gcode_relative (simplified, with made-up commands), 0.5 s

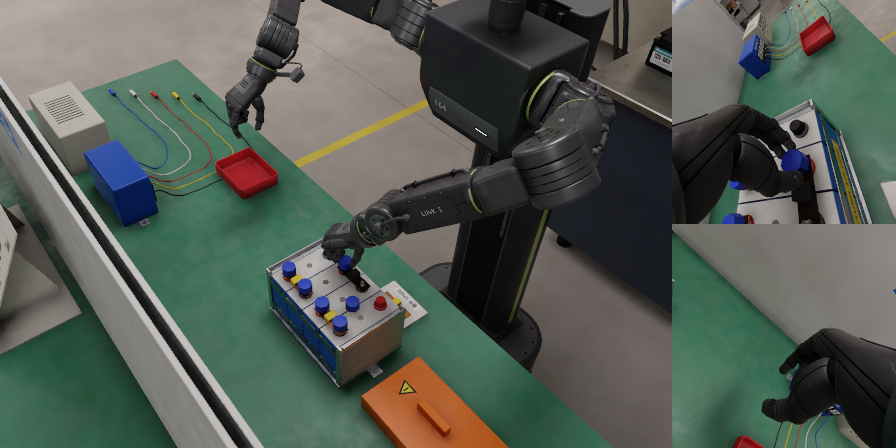R 465 -286 268, 0 0 -100, 100 1 0, 21, tips 13 16 105, 13 62 105, 5 36 62, -8 34 56, -18 33 50. L 463 48 156, 0 0 -100, -38 93 0, 21, tips 12 -21 105, 21 -54 106, 5 -55 105, -8 -36 47, -18 -35 43. Base. Camera 959 684 1055, -42 -57 -71, -80 60 0

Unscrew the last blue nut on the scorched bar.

T1 G91 G1 X-0.1 Y0.3 Z0.1
T2 G91 G1 X-0.6 Y0.6 Z-0.6 A0.6 B-0.1 C28.5 S5.9
T2 M100 (thumb) 0.9 -3.6 -1.6
T2 M100 (index) -0.3 1.7 -0.5
T2 M100 (middle) 0.0 1.3 -1.0
